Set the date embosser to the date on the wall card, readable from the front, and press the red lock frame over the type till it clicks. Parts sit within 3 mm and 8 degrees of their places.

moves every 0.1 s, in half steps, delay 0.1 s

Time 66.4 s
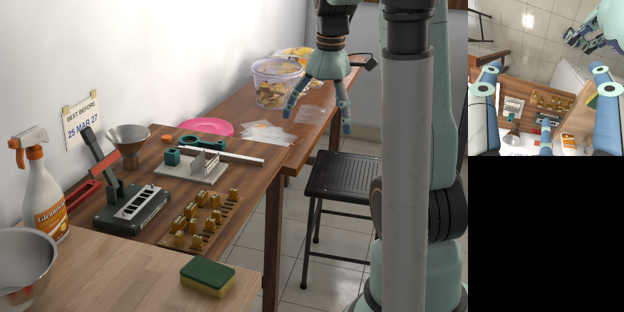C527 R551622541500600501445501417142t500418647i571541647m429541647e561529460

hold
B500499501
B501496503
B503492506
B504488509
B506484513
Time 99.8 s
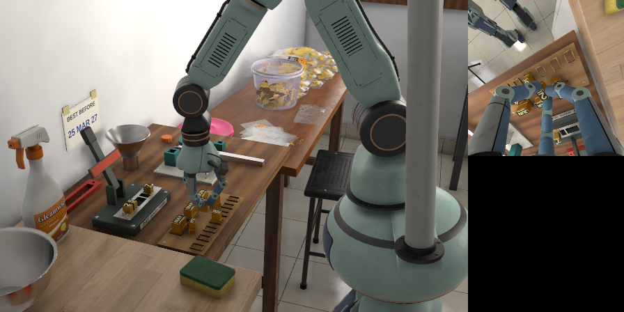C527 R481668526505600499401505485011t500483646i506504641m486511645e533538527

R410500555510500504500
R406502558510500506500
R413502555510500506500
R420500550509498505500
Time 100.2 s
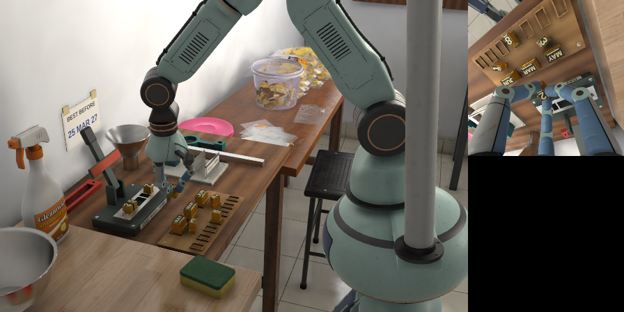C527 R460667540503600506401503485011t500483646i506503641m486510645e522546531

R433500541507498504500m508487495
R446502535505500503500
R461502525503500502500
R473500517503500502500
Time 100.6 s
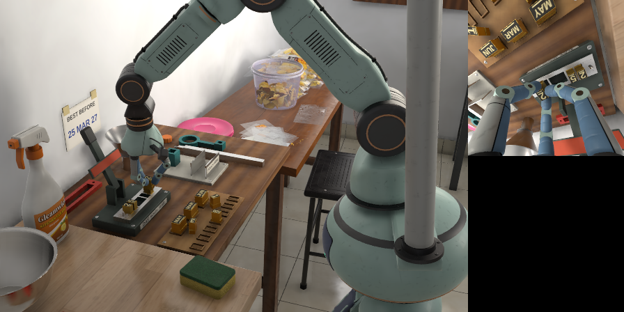C527 R448668547501600510401502485011t500482646i505503641m485509646e516551533

R486498508
hold
Rm509487493
hold
hold
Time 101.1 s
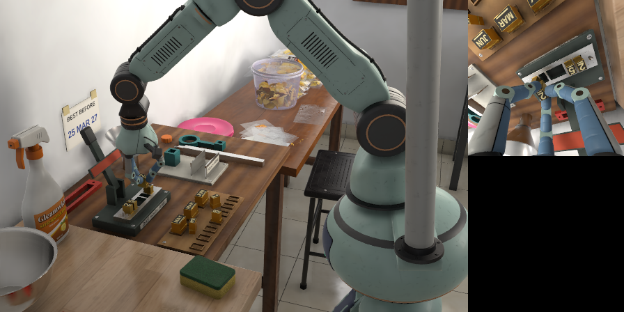C527 R446667549500599511401502485011t500482646i505503641m485509646e514553533

R501504498498504499500
R503508499499506497500
R502510501499504497500
R500512500
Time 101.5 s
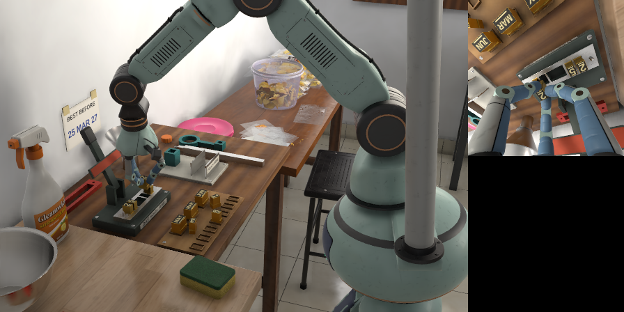C527 R446669549502599510401503487011t500482646i505503641m485509646e513554533

R500516500
R500516500i499499499m508486493
R500514500
R500510500
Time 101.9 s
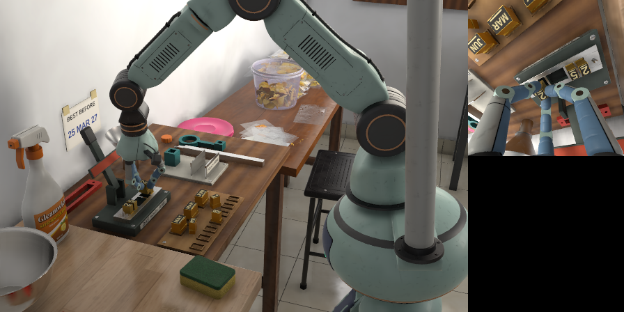C527 R446672549502599510401503488011t500482646i505503641m485509646e512555534

R500508500
R500506500
R501502498
R502500497
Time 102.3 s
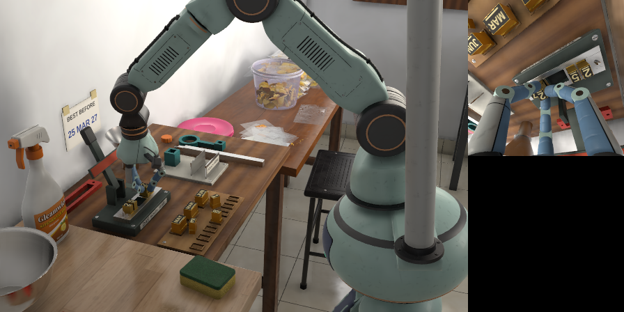C527 R446674549502599510401503488012t500482646i505503641m484508646e511556534

R500502496
hold
R501504503496502500500
R501506505489502498500
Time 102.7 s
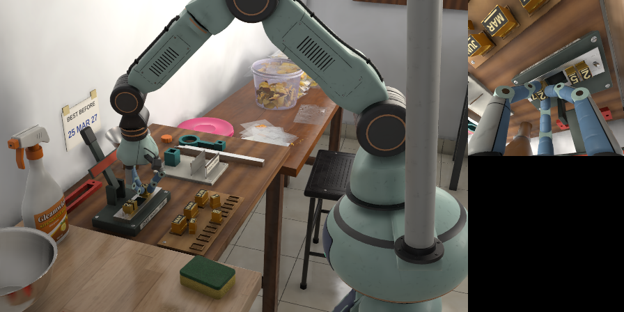C527 R446674548502600509401503488012t500482646i505503641m484508646e511556534

R500508504487500499500
R500508504487500499500
R500508504489500498500
R499508502494500499500
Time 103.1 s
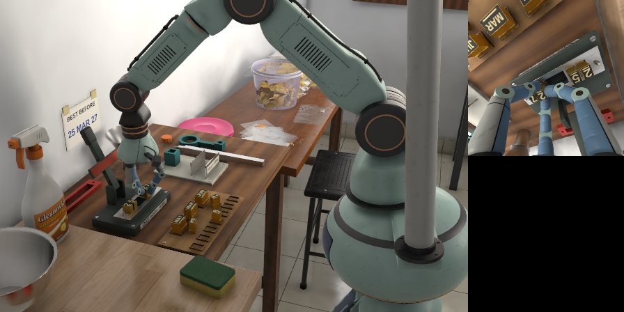C527 R446676549503600500401503488011t500482646i505503641m484508646e510558537

hold
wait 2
Rt500505498i500499500m505494497
Rt500499500i499500500m501500500
Rt500498500i502501500m498501500
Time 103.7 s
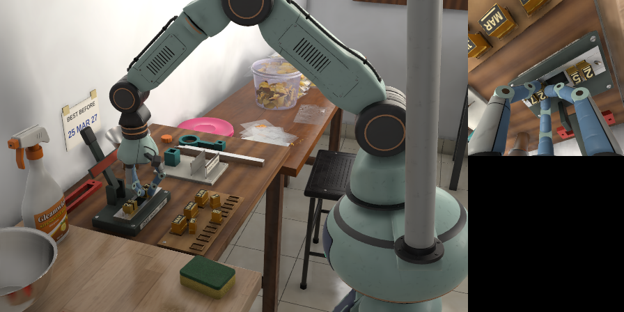C527 R446677549503600499401503488012t500482646i505503641m484509646e509559537

Rt500496500i503502500m497501500
hold
hold
Rt500501500i504502502m499501500
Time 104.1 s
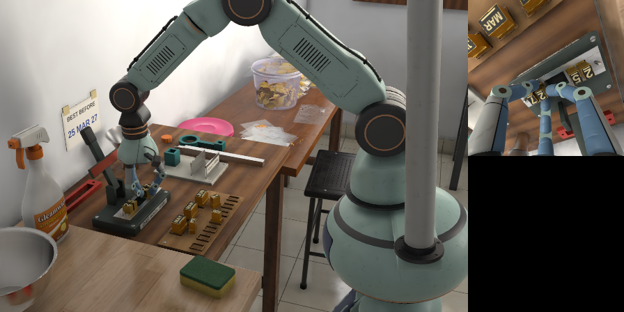C527 R446677549503600499401503488018t500478646i508505641m481510647e509559537

Rt500501500i507504504m499501500
R502488501t500499500i510506504m498502500
R504468500i509505504
R519456500493500503500t500498500
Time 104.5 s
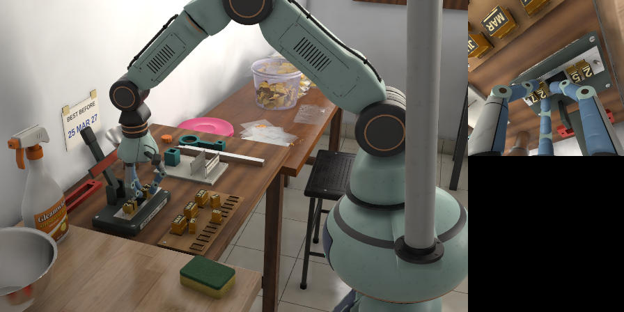C527 R446673549503600499401503488027t500477646i517510645m480512647e511557537

R546458498483500508500i504502501
R571472499470498515500i502501501
R585492498461498518500
R588504498458498519500
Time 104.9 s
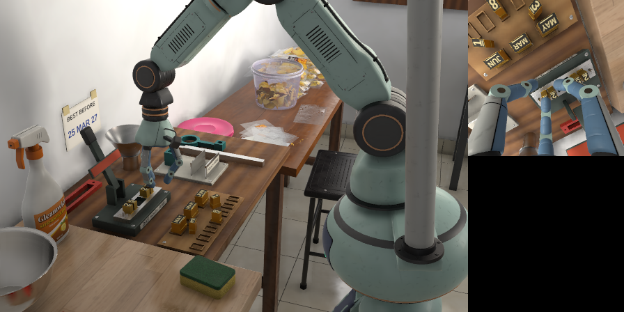C527 R457667549495598483401493487031t500477646i520512646m479512647e520549539

R585508496459498517500
R571512492465498516500
R551522486473500514500
R531528484480500509500
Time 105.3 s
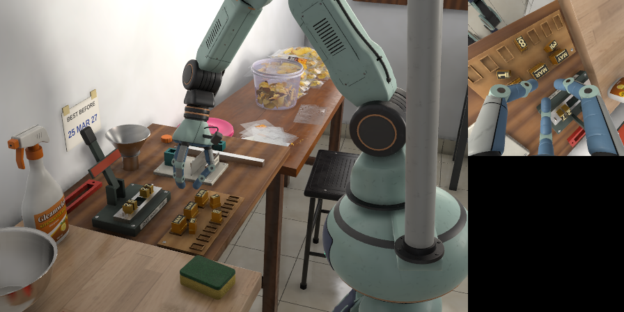C527 R475670546482587455403476491031t500476646i520512647m479512647e529545548

R511528486488498504500
R499518490495498501500
R497508493497500501500
R499502497
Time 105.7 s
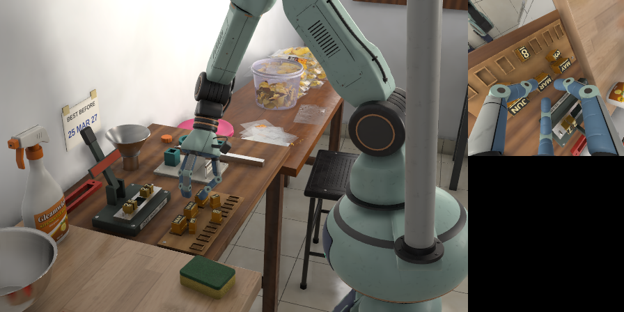C527 R476674544481584449404473492031t500476646i520512647m479512647e526547551

hold
hold
R499508495
R497514489
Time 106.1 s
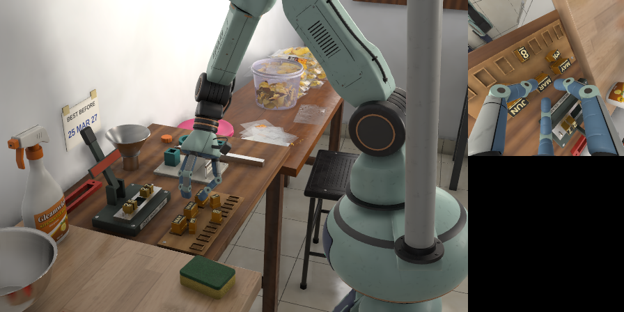C527 R476675543480584449404473492031t500476646i520512647m479512647e526548551

R498520487
R497520489
R497518489
R496514491t500504501i495497500m504497500
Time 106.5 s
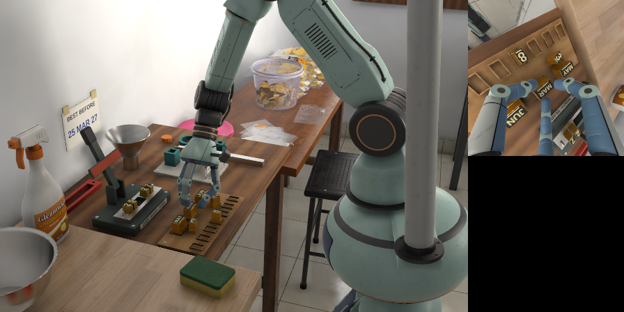C527 R476679540480584449404473492031t500476646i520512647m479512647e522550551

R497510493
Rt500505500i495497500m505497500
Rt500505500i496498500m505497500
R500500500t500504498i496498498m504498498
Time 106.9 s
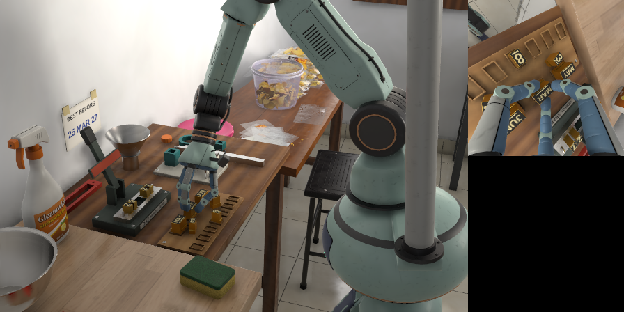C527 R475681540480584449404473492021t500481647i515509647m483510647e521551551

Rt500507496i491495495m509495495
Rt500511494i487493492m514492491
R500498500i490494494m513491492
R500482500i492495496m512491493
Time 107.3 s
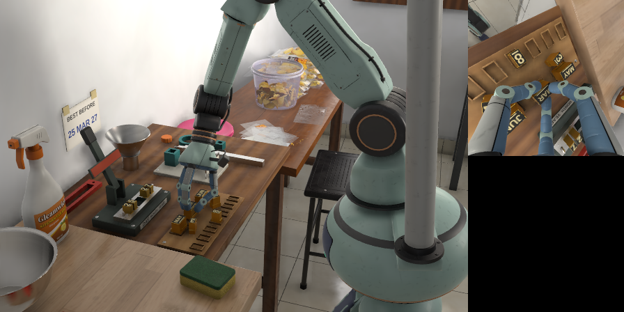C527 R475681539480584449404473492016t500483646i512507645m485510646e521551551

R500460500m511491494
R492440502i493496496
R477432503
R446452507501500503500t500511495i491495495m513490492
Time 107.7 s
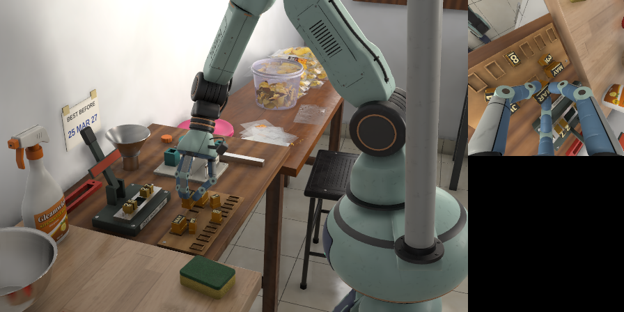C527 R474671540480584449404473492016t500483646i511507645m485510646e526546548

R416476512t500513494i489494494m514488491
R406494513498500503500t500514493i488493492m516487489
R413498512
R427500512500502504500i488493493
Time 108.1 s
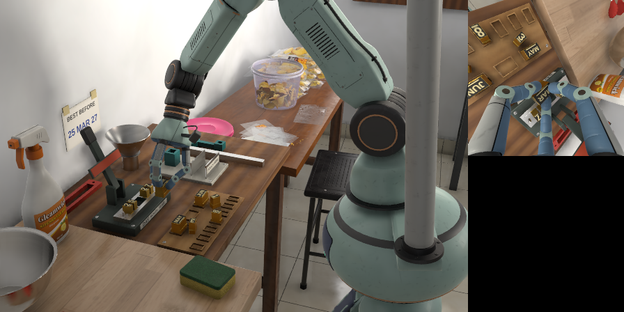C527 R454666542479583449405471492015t500483646i511507645m485509646e521550548

R444500508m516487490
R459498506
R472500504
R486500503
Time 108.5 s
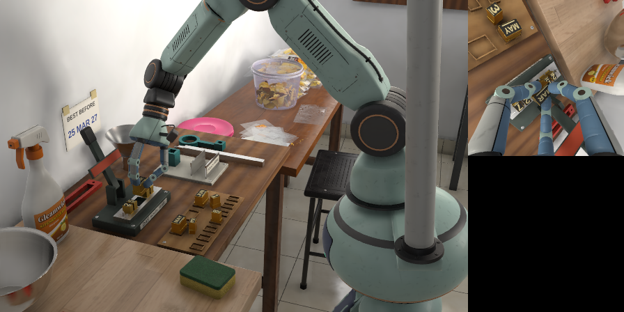C527 R445666543478583449405470493015t500483646i511506645m485509646e517554549

hold
hold
R502508501498500503500i489493493m515486490
R501518503494500506500
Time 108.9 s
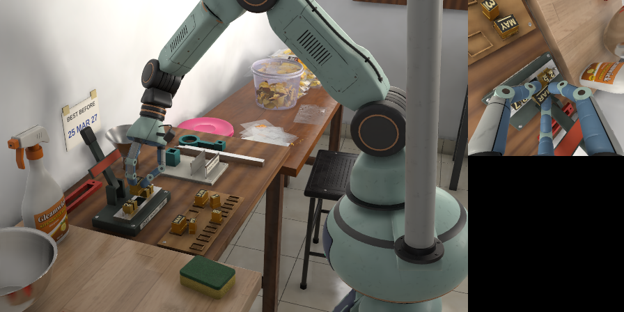C527 R444667544477583449405469493015t500483646i511506645m485509646e516555549

R501522503
R502520501
R501516498
R500512500
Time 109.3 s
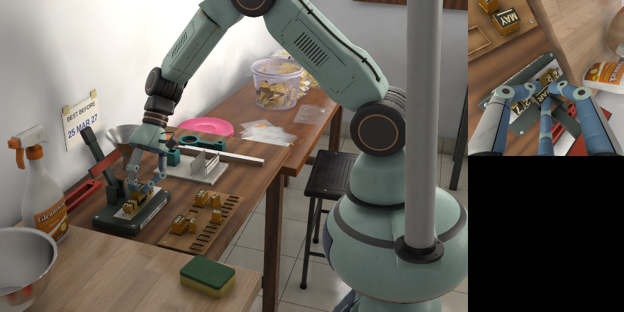C527 R444671544475581447406467494015t500483646i511506645m485509646e514558551

R500506500
R500504500m515485490
R501502498
R501502498
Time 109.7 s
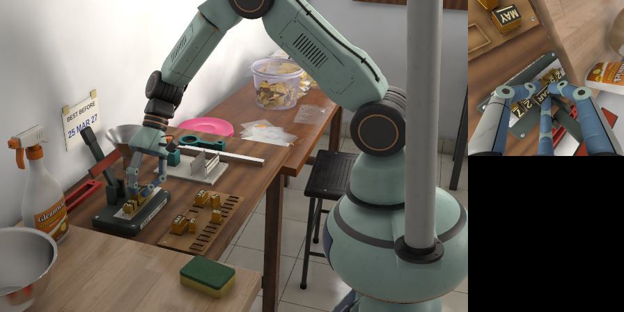C527 R444673544475581447406467494015t500483646i511506645m484508646e513559551

R502502497t499515493i490494494m515485489
hold
R500502500497500498500
R501506503495500497500
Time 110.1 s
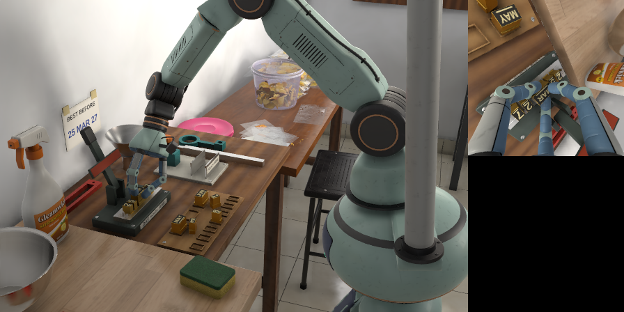C527 R444673543476581446406467494015t500483646i511506645m484509646e513559551

R500510504493500496500
R498510503493500496500
R499508502495500497500
R499506502497500498500t499515492i491494495
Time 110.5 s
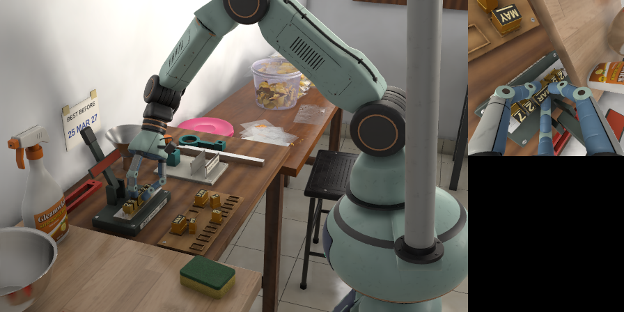C527 R444675544478579443405470495015t500483646i511506645m484508646e511563553

hold
R500500500
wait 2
Rt500508497i496497498m508492495
Rt500501500i499500500m501500500
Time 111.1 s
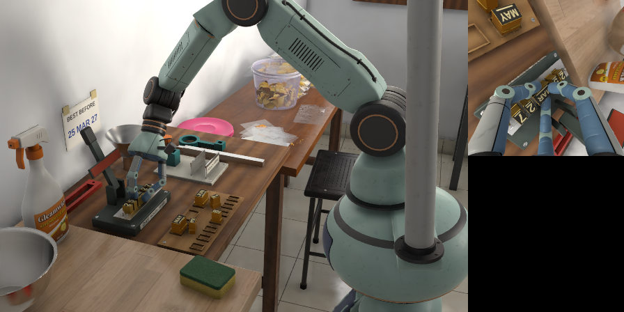C527 R444676544478579442405470495015t500483646i511506645m484508646e510563554

Rt500498500i502501500m498501500
Rt500497500i503502500m497501500
R500502500
hold
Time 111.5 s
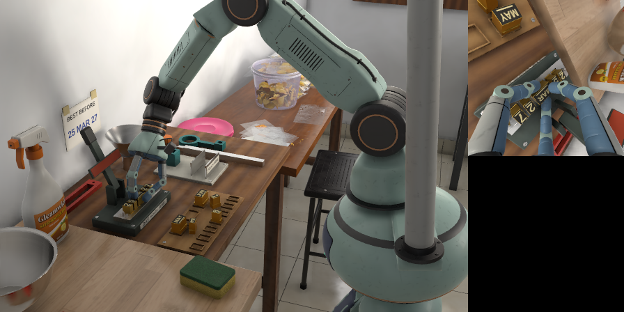C527 R444676544478579442405470495020t500480646i512507645m483510646e511563554

Rt500499500
hold
R502488504t500498500m499500500
R508464510501498498500
R519452523504488498500t500488500i513507500m490506500
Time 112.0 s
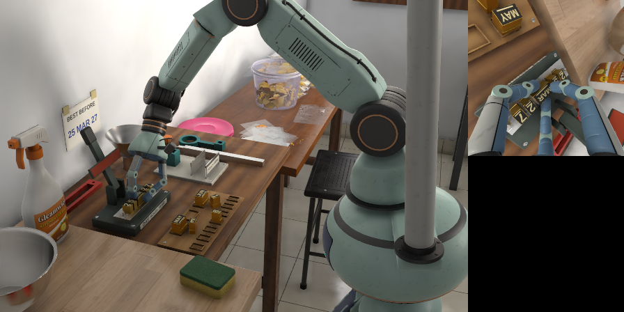C527 R444675544478579442405470495023t500479646i514508645m481510646e511563554

R533458539509472496500t500480500i521512501m483510500
R541468551513458494500i520511501
R547478557516446493500m490506501
R542484561519440495500t500497500
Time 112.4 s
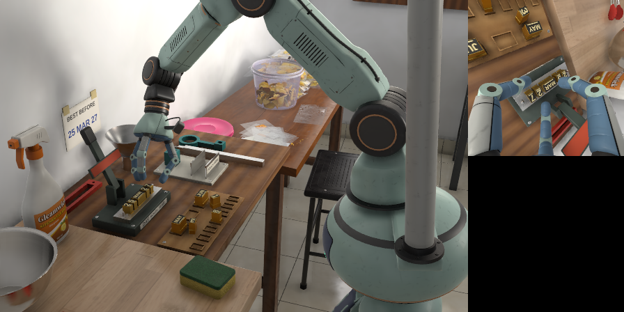C527 R451666552491583444407474476057t500461646i530517646m468518646e515559555

R531484561521440496500i503502500
R511480558520438498500
R488478554521436501500
R466478545521438504500
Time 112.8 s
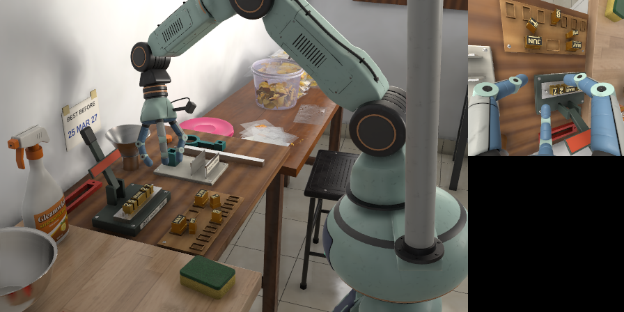C527 R458662566515590459427482434067t500458646i536521646m464520647e514561556

R451478534522438506500
R442478526520438510500
R441480520517438510500
R435480519518438513500
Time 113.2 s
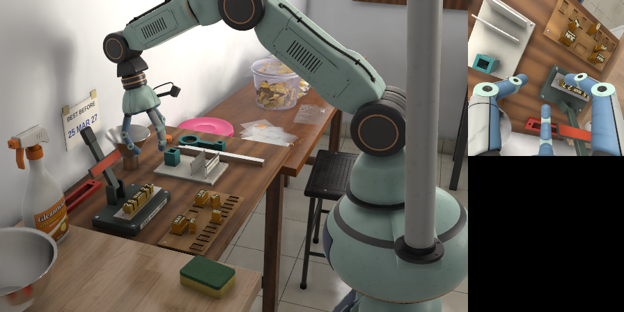C527 R447656575524596486472494404067t500458646i536521646m464520647e506567552

R433482518516440517500
R433482518511444516500
R431486517509448515500
R434498516508456514500
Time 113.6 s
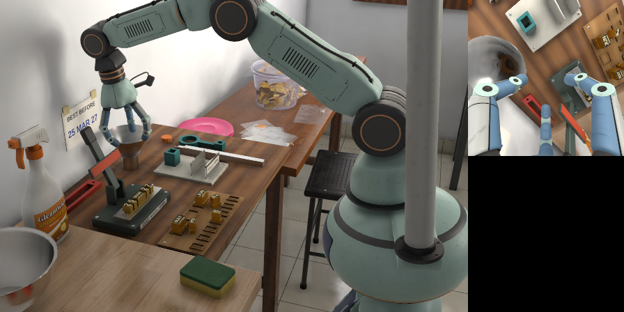C527 R434652580517598504511502401067t500458646i536521646m464520647e503571549

R436510513506464513500
R441532508504476509500
R445564502501488505500
R456582495
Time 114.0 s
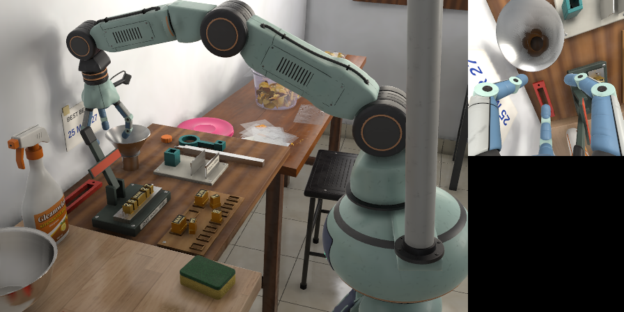C527 R420655582506599512537508408067t500458646i536521646m464520647e498580549

R474582489
R489570487
R496556491
R499534495
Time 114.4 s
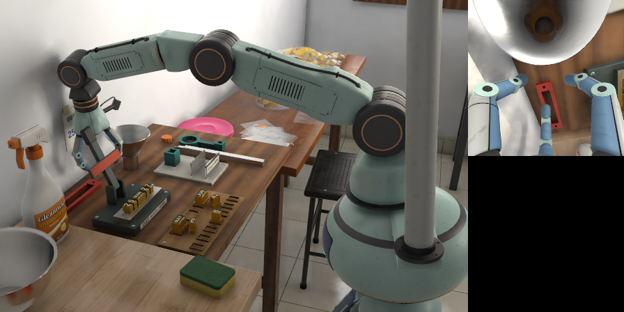C527 R414672580506599512538509408067t500458646i536521646m464520647e492595549

R499516497
hold
hold
hold
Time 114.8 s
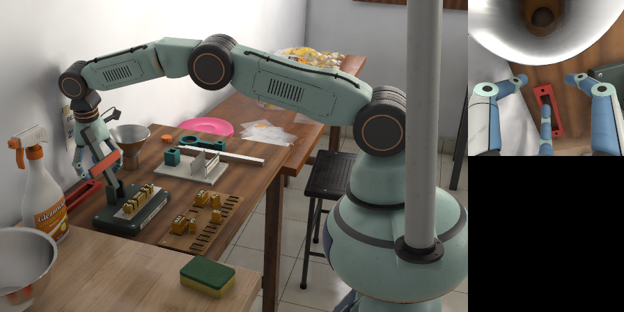C527 R413676580505599512538509408067t500458646i536521646m464520647e492596549

R498512499
R497524498
R497528498
R498526499502500501500
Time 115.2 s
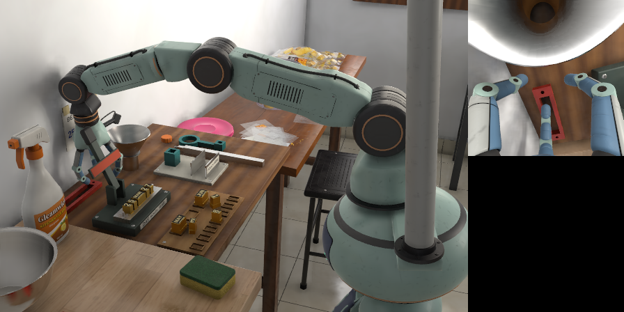C527 R413680579505599512538509408067t500458646i536521646m464520647e491598549

R500522500
R500514500
R503508502501498498500
R507502504501494494500
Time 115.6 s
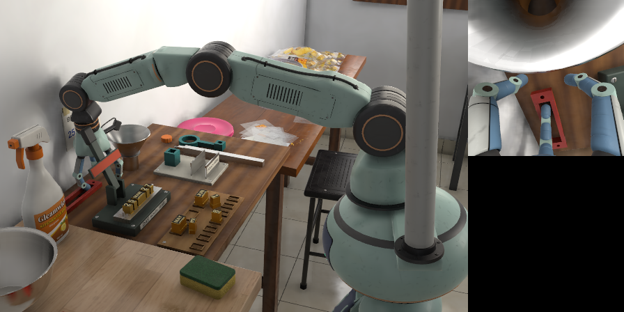C527 R413684580505599513539510408067t500458646i536521646m464520647e491600549

R511500505502490492500
R516498508504488490500
R521498508503486488500
R521498508503486488500
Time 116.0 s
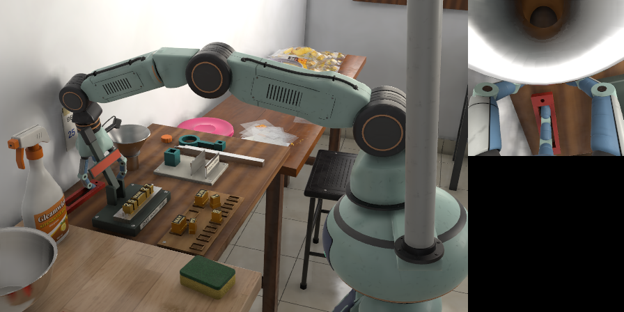C527 R417684581511598515547508412067t500458646i536521646m464520647e491601549

R518498509503486488500m500501499
R516498508502488489500
R511498505501492491500
R508496502501496494500
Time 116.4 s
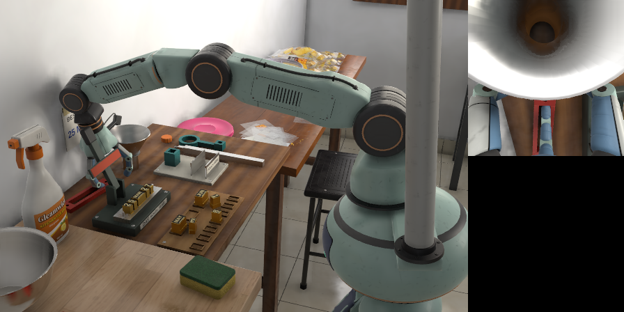C527 R420683583517597518555506417067t500458646i536521646m464521646e491601549

R501484498501502498500
R496472495500510504500
R490476489498522511500
R484488483495536516500
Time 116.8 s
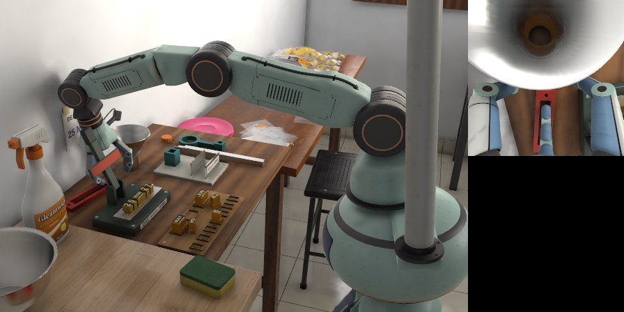C527 R420679582516597516548507413067t500458646i536521646m464521646e491599548

R481498481493548519500
R479500480493552519500
R482498480491550518500
R484500481491546515500
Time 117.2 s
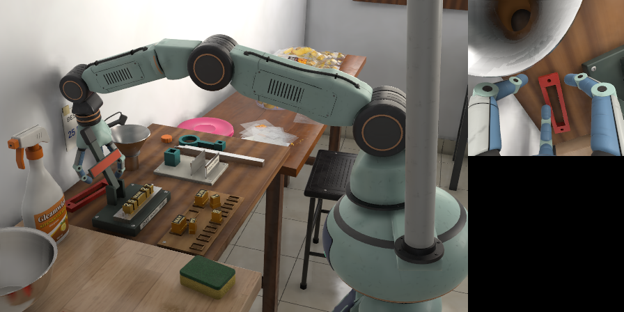C527 R415679577508599508517506402067t500458646i536521646m464521646e492597549

R483500482491540511500
R483500485492530509500
R490500489496516507500
R498500496499506502500
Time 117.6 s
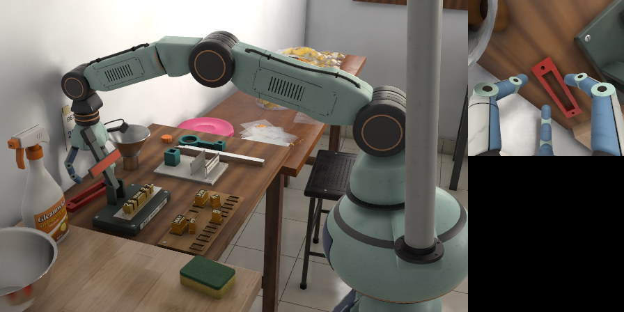C527 R412679573500600500490500401067t500458646i536521646m464521646e492595549

hold
hold
R498510496498496499500
R496520491498494499500
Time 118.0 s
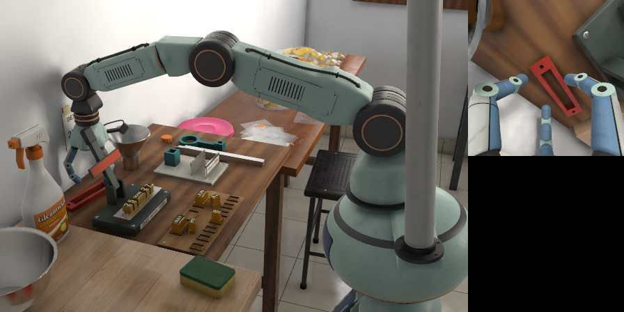C527 R412679573500600500490500401067t500458646i536521646m464521646e492596549

R497524493498496499500
R499522497
R500518500
R500514500t500505500i495497500m504497500
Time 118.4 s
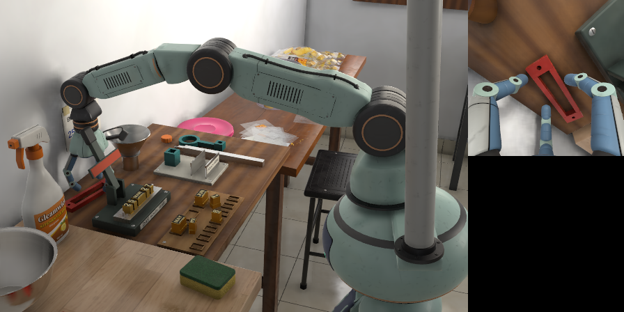C527 R411684572501600499491499400067t500458646i536521646m464521646e491599549

R500510500t500501500i499499500m501499500
R500506500t500505499i494496499m506496499
Rt500504500i496498500m504498500
hold
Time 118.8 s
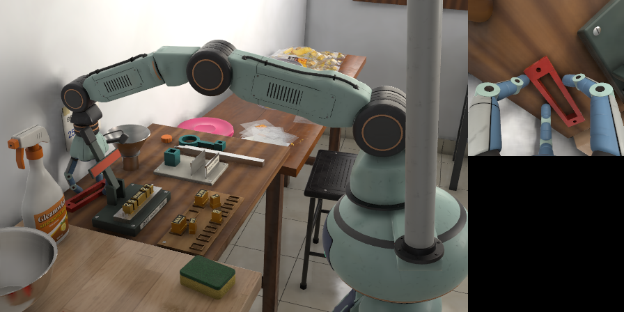C527 R411686572501600499491499400059t500462646i533519646m467519646e491600549

Rt500503501i501501501m503498501
Rt500504500
R500498500t500505500m503498500
R499484502t500503499i495497499m503498499
